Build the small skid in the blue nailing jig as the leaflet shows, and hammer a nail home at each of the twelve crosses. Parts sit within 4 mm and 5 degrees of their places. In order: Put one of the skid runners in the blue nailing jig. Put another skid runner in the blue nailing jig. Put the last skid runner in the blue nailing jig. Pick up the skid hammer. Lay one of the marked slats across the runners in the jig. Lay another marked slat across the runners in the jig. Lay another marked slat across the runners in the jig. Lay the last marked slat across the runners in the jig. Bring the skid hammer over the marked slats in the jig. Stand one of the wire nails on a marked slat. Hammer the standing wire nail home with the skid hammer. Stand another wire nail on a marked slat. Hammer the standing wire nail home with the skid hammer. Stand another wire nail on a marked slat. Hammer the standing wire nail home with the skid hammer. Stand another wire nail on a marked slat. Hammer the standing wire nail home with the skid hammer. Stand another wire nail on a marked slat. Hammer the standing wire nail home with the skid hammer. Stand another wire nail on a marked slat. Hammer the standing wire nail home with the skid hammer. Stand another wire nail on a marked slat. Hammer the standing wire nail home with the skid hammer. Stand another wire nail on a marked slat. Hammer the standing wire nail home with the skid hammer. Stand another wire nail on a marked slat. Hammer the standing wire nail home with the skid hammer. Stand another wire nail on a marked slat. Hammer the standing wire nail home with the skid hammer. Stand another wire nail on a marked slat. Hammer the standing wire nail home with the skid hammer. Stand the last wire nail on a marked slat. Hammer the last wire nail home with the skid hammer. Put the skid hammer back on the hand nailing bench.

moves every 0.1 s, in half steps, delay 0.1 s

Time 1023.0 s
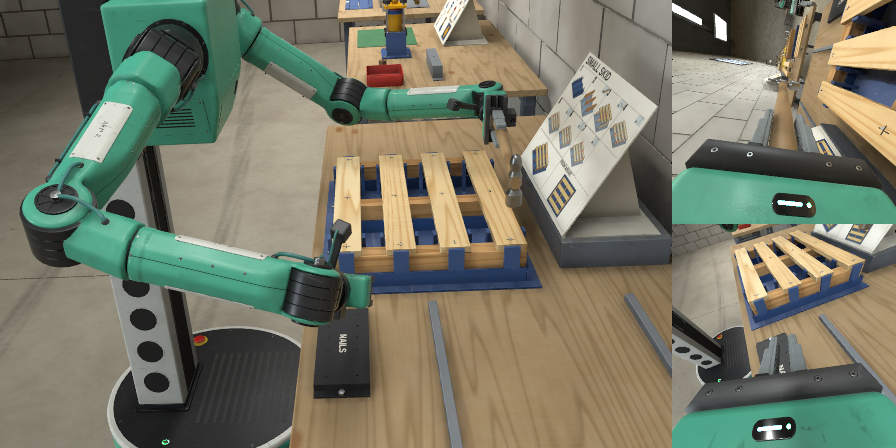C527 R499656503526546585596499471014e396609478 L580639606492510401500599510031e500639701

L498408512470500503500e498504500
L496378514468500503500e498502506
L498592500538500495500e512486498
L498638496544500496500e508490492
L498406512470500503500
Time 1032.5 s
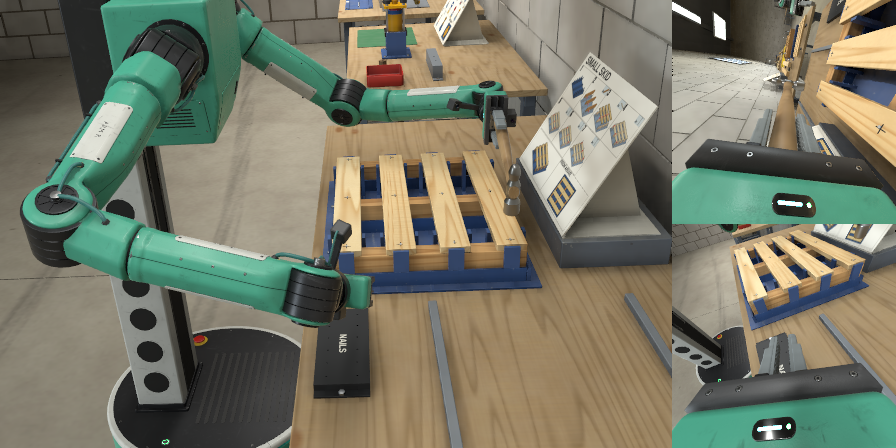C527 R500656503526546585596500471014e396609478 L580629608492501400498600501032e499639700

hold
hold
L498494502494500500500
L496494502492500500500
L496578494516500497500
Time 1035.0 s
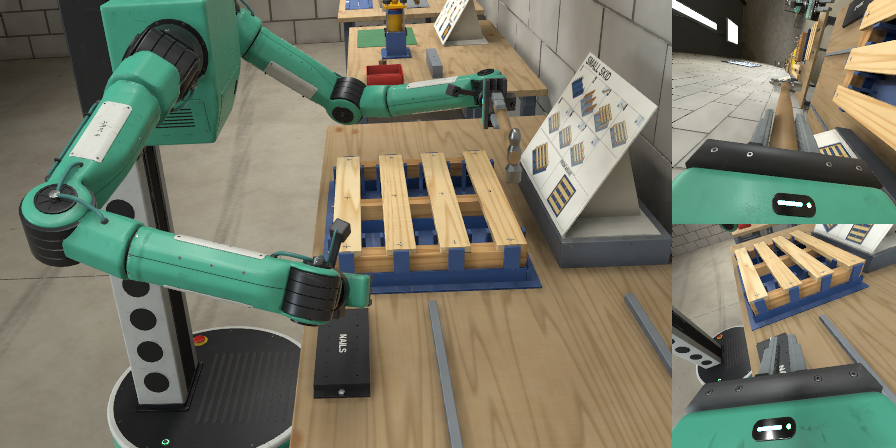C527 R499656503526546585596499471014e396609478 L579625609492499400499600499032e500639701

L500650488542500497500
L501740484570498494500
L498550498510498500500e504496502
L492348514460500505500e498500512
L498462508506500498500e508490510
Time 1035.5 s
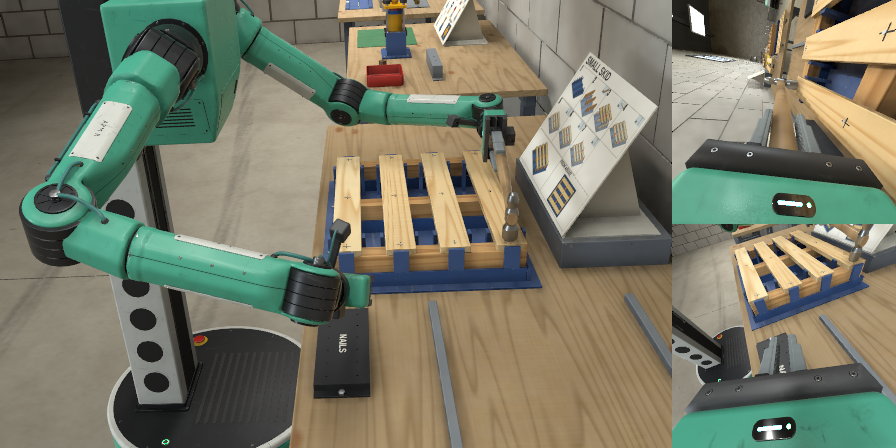C527 R499656503526546585596500471014e396609478 L580644607492513401499599513034e499639700

L498652492556500492500e514484490
L498552502514500502500e502498498
L497344518454500506500e496506504
L498468508498500500500e504494506
L498654492554500494500e514482490
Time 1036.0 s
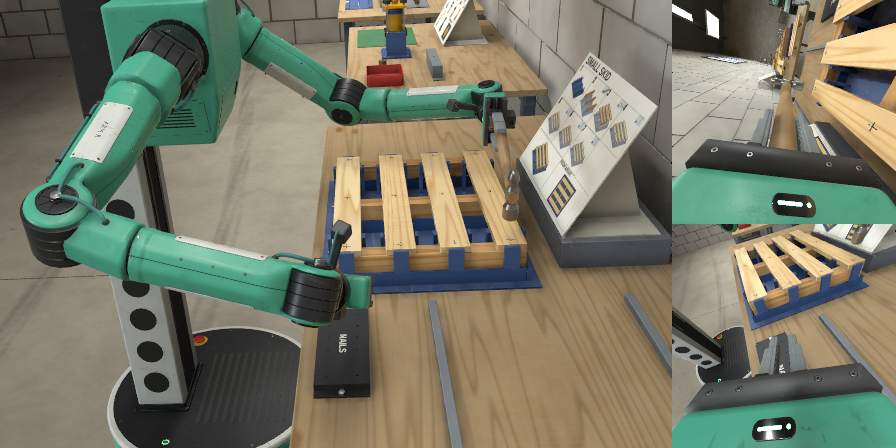C527 R500656503526546585596500471014e396609478 L580635608492509401499600509033e499639701

L496552502516500499500e502498498
L497320518446500506500e496506504
L495312522450500504500
L494408514476502499500
L496490506
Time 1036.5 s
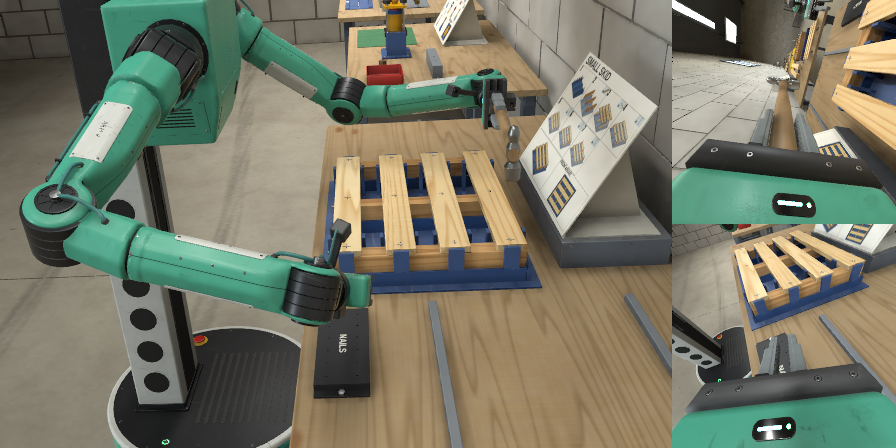C527 R499656503526546585596499471014e396609478 L579625609492499400499600499032e500639702

L500494502496500500500
hold
L492496506
L479500523494496500500
L464508545494490500500
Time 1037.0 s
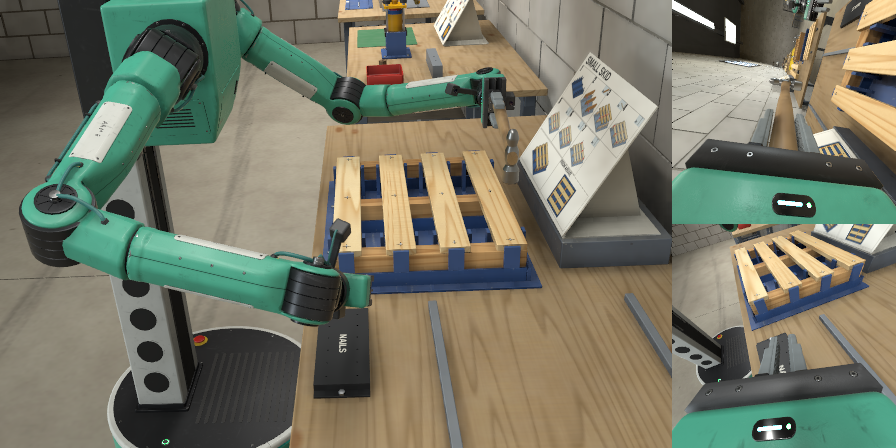C527 R499656503526546585596499471014e396609478 L579625610492501400499600501032e500639702

L448516568494486500500
L437518580492484500500
L431522584492484500500
L431522584494486500500
L433522584496486500500e409536575
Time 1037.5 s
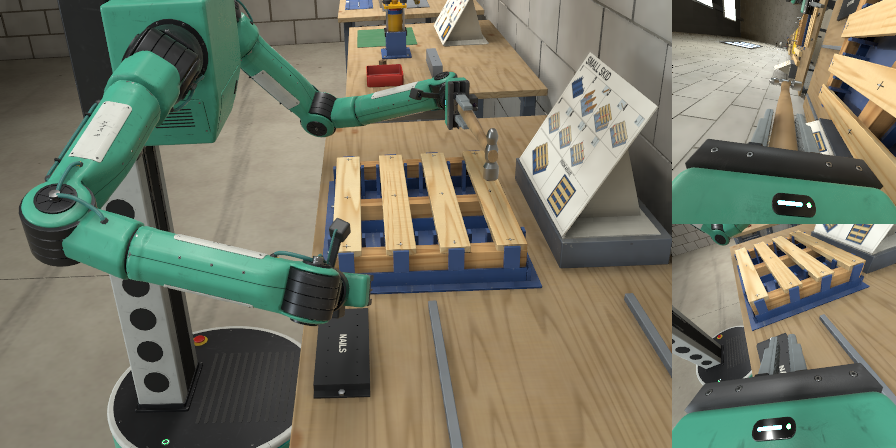C527 R499656504526546585596499471014e396609478 L564632629508500400499600500032e481653722

L433522584494484498500e402530571
L431524584494484498500
L431524586494484498500
L433524584496484498500
L435524584496484498500
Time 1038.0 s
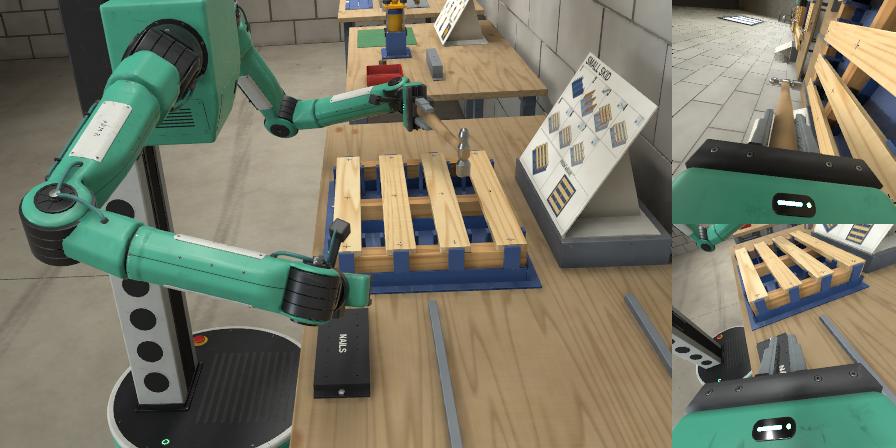C527 R499656504526546585596499471014e396609478 L546639651524500403499600500032e454660743

L433526584494484500500
L435528580494484500500
L448540566496488498500
L464552547496492498500
L481554525494494498500
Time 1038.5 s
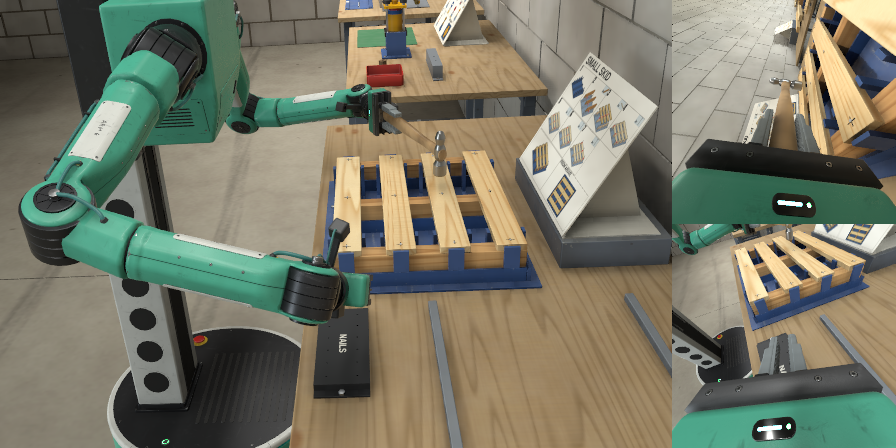C527 R499656504526546585596499471014e396609478 L530648672538501407499600501032e425659754

L494546508
L502526504490500506500
L508510504487502518500
L512502506489502528500
L512500506489500530500
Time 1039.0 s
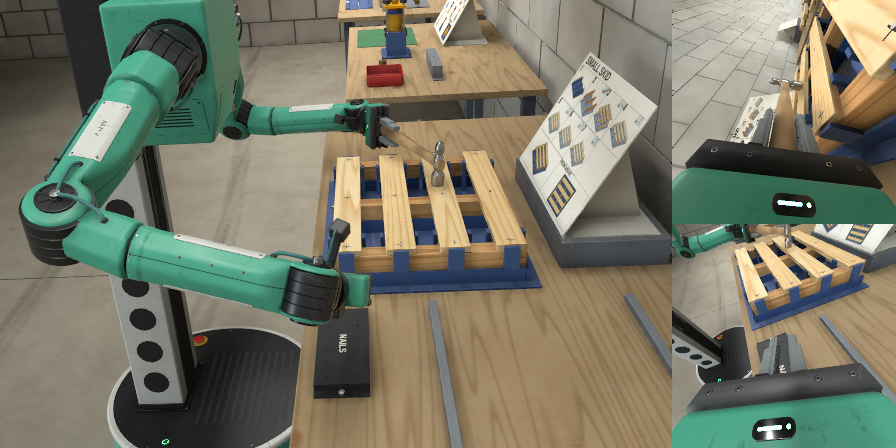C527 R499656504526546585596499471014e396609478 L530656674539498408490599493032e419662750

L512502508487500532500
L512502508487500532500
L514500508487502534500e523484521
L514502508487502534500e523484523
L514504508487500534500
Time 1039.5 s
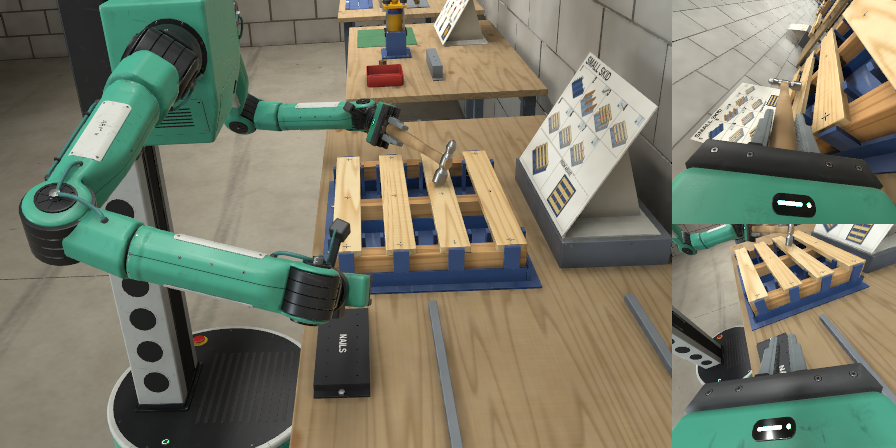C527 R499656504526546585596499471014e396609478 L534657676539498408460590481032e423660754

L512504508487500534500
L512506508485500535500
L512508508485500535500
L512508508487502534500
L512508506487502534500
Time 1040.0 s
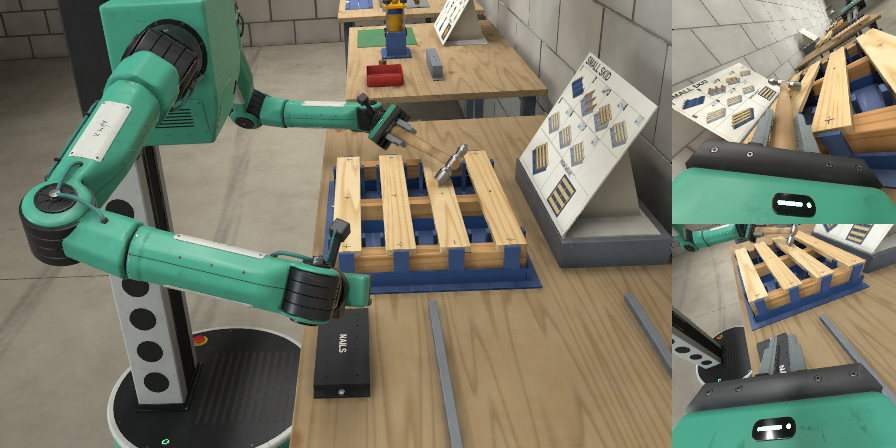C527 R499656504526546585596499471014e396609478 L538659677539499408433568470032e428657757

L510510506485500537500
L510512506485500537500
L508512506487502534500
L508512506487502534500
L506512506487502534500
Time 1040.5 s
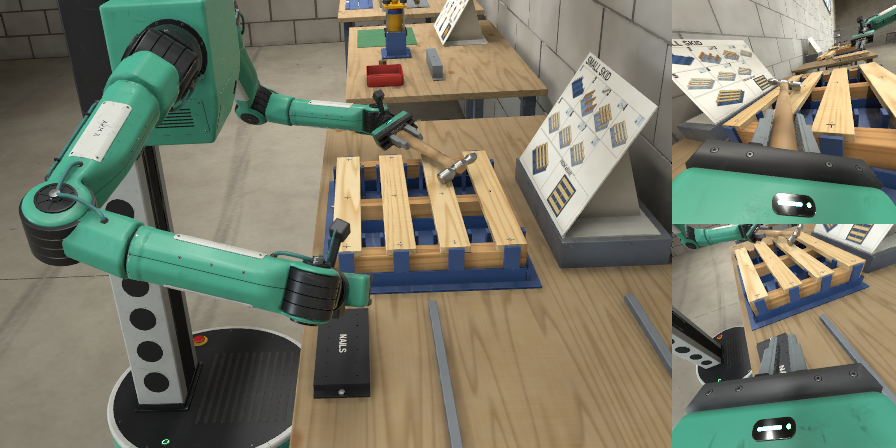C527 R499656504526546585596499471014e396609478 L541662678539499408414537464032e432655759

L506512504485500535500
L504514504485500533500
L504514504487500532500e514490508
L504510504489502530500e514488510
L502510502489500524500e510494504
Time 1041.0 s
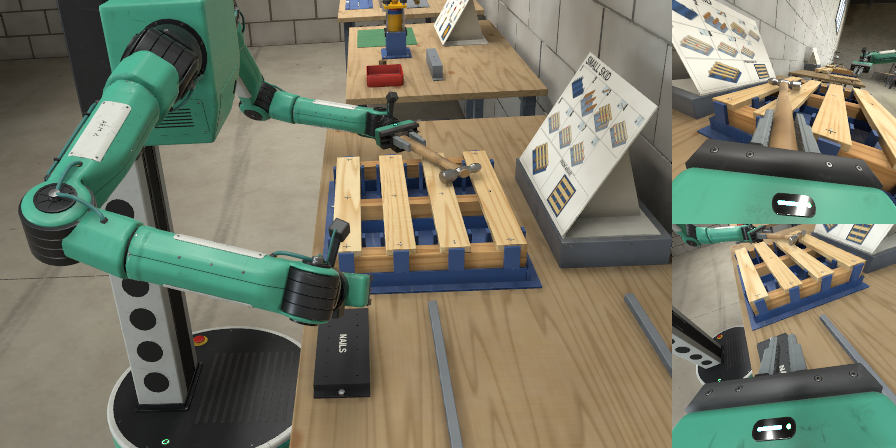C527 R499656504526546585596499471014e396609478 L543665679539500408408503461032e435653761

L500508502492500514500
hold
hold
L498506500498500498528
hold
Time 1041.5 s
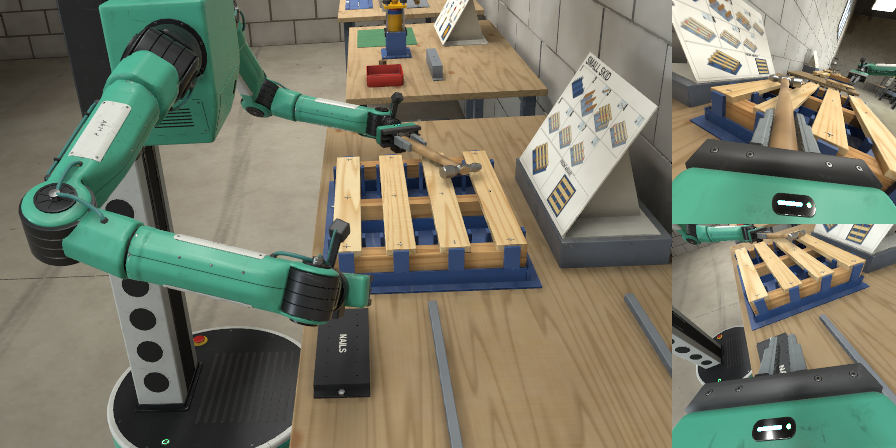C527 R499656503526546585596499471014e396609478 L543666679538500408408493462032e437651763

hold
hold
hold
hold
hold
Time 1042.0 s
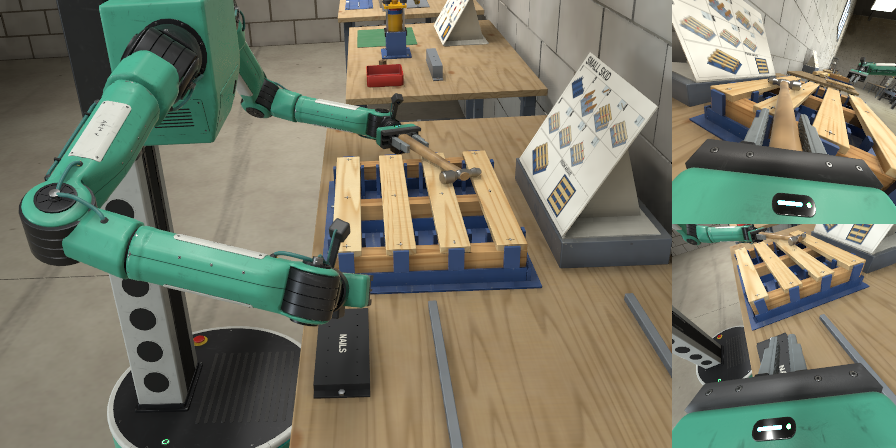C527 R499656504526546585596499471014e396609478 L543667679538500407408493462055e437651762

hold
hold
L498498502
L498496504
L496478508
L494458512
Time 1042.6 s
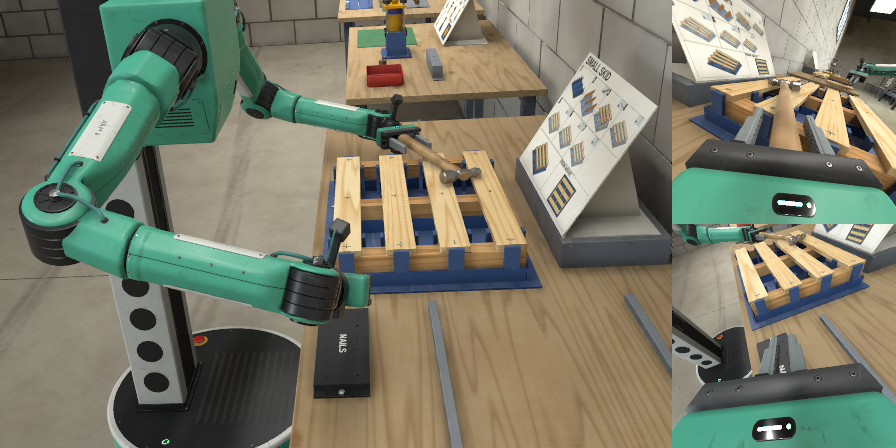C527 R499656504526546585596499471014e396609478 L543667679538499408408493462060e436652762

L493438516
L491424520
L491416520
L493418518
L492434514
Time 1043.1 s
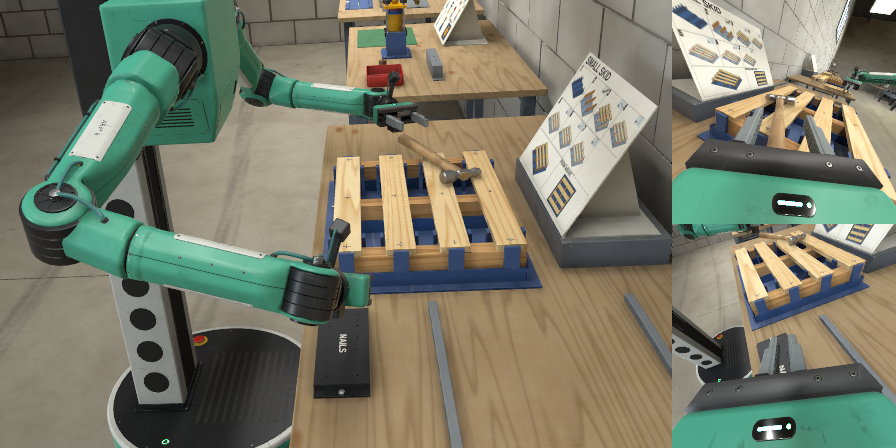C527 R499656504526546585596499471014e396609478 L542650684538499408408493462060e435643770

L494452510
L496474506
L498490502
hold
hold
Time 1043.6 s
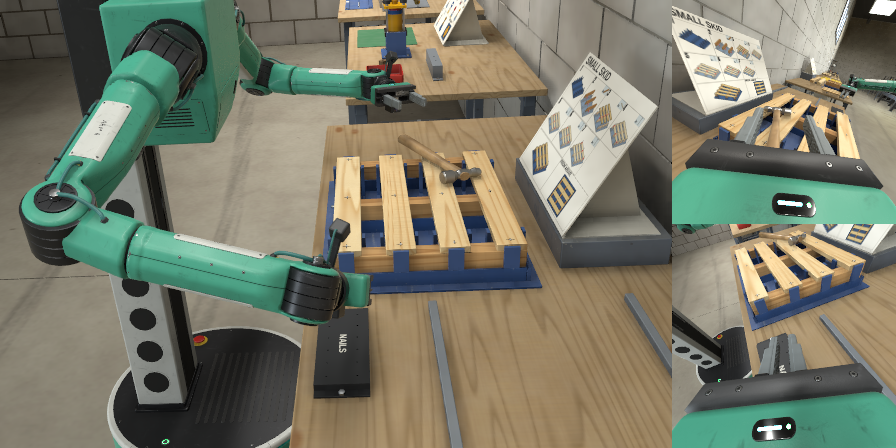C527 R499656504526546585596499471014e396609478 L541640686538499408408493462060e435638775

hold
hold
L498502502
L498504502
hold
hold
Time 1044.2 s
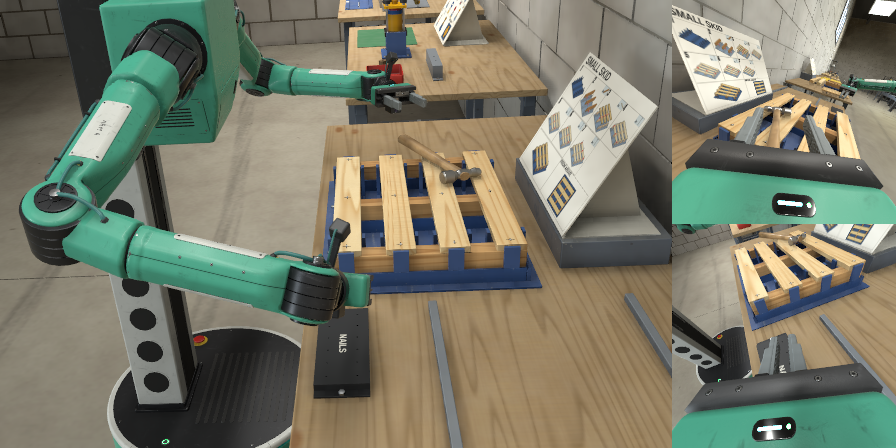C527 R499656504526546585596499471014e396609478 L541640686538499408408493462060e435638774

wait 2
L498498498502500498500
L500500492502502496500e510498500
L502500486504506492500e518502495
L503500478506508486500e524506489
L503498470505510482500e527510485
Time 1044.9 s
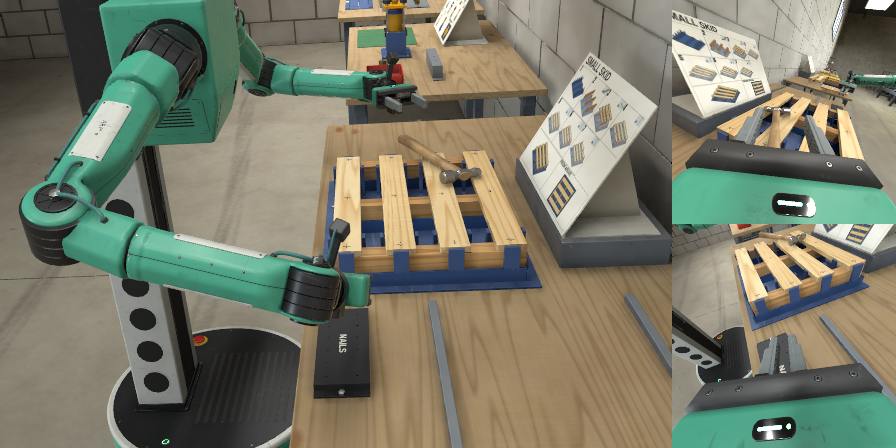C527 R499656504526546585596499471014e396609478 L541640683535500407407498465060e437638774

L503498462507512480500e535510483
L502498454511514476500e541510481
L502496448511518472500e549510476
L502496440513520468500e557508472
L502496434515522461500e563504468
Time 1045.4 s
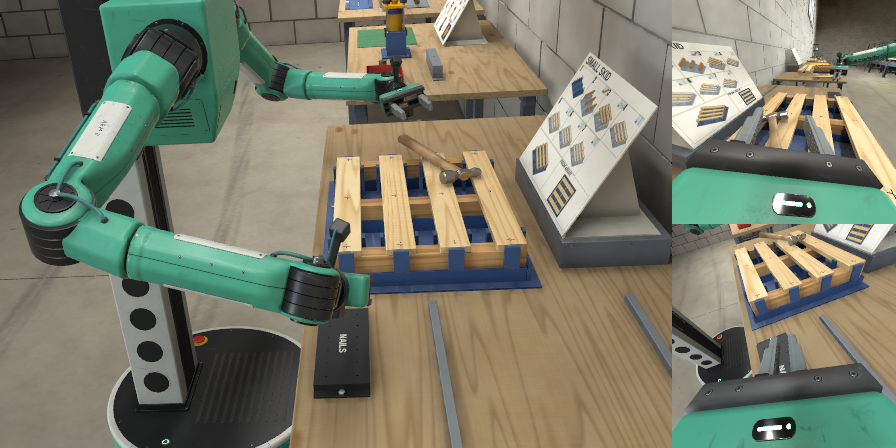C527 R499656504526546585596499471014e396609478 L543640671522501402405522479060e447641769

L502496430515526459500e571500466
L499494424514528455500e577494461
L499494422516530451500e581486459
L495494420518534449500e587478457
L493494422520536447500e588472453
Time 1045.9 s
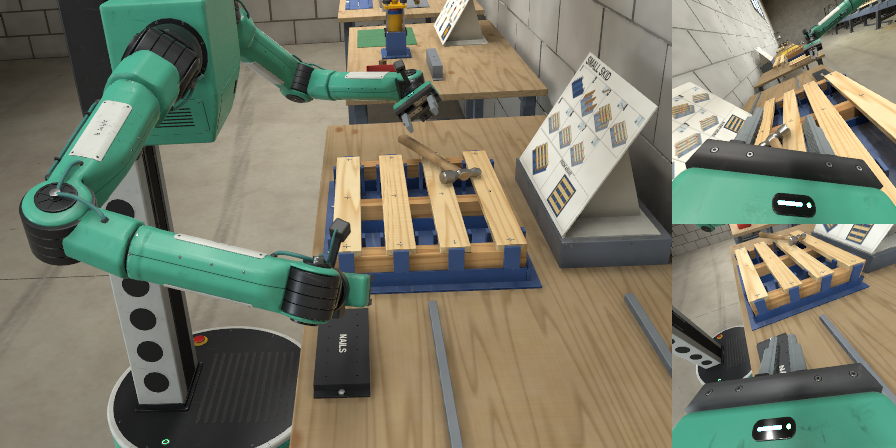C527 R499656504526546585596499471014e396609478 L543639650498511401421561508060e466640759

L493494424520538445500e588464451
L495494428522542443500e590454449
L496496436522544443500e588446447
L498496444522544443500e582438447
L500496452524544443500e578428447
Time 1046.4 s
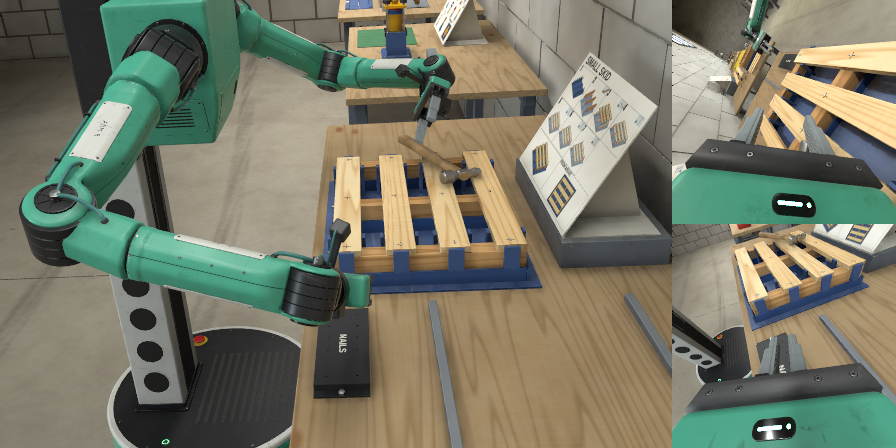C527 R499656503526546585596499471014e396609478 L543639630473537411472585544060e490630746

L505496462526546445500e574422445
L509494472526546447500e566418446
L515492481528546449500e560414444
L522490491530544451500e552412444
L526486499530544453500e544408448
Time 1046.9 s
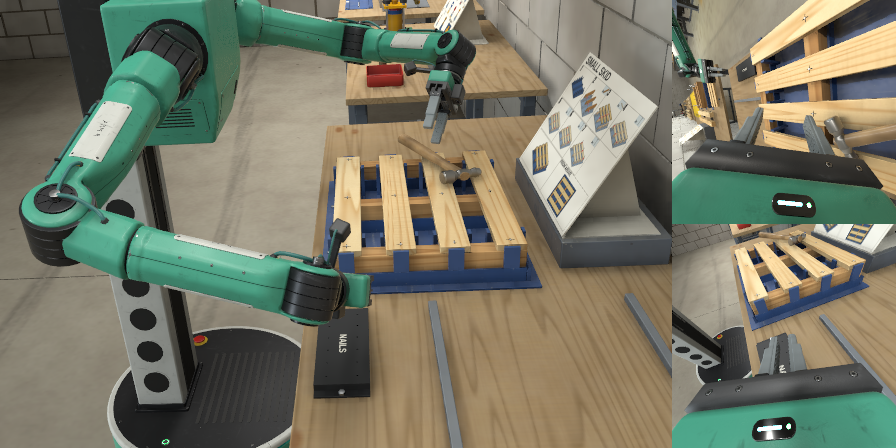C527 R499656504526546585596499471014e396609478 L546638621467572439537569562060e508609732

L530482505531540457500e536408451
L532478511531538461500e528418451
L533472515529534467500e520424455
L533470519529530471500e515422461
L533468521527528473500e511430464
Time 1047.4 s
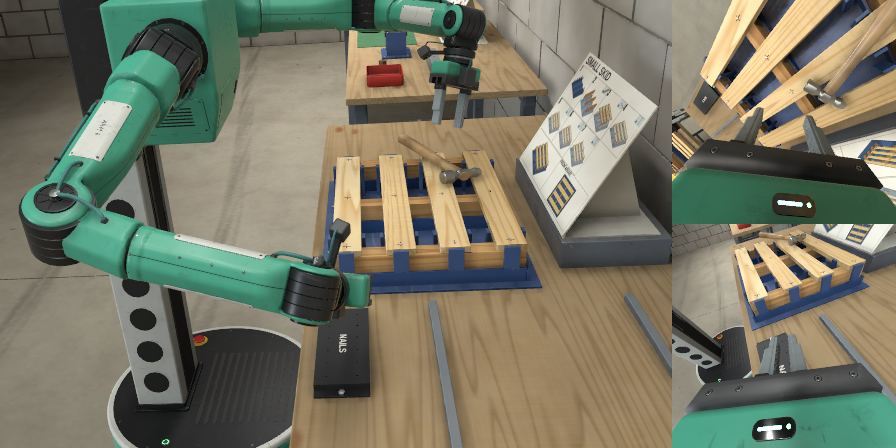C527 R499656503526546585596499471014e396609478 L555632623481594472577532555060e517586720

L531466521525524475500e507438466
L529466519523520479500e503446470
L523472519519516483500e501458476
L519474515516512487500e501468478
L512480512512508492500e501476480
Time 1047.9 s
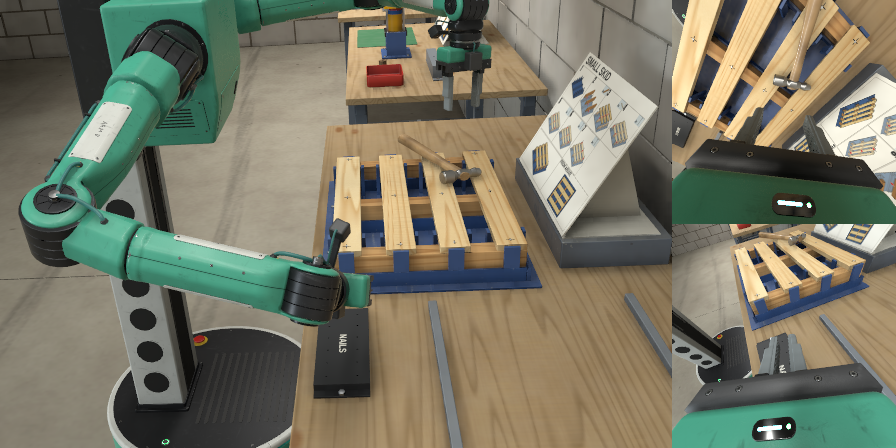C527 R499656503526546585596499471014e396609478 L563625628497600495591505542060e519570713

L506488508508506494500e500484488
hold
hold
L496502504500500500494
L494522512
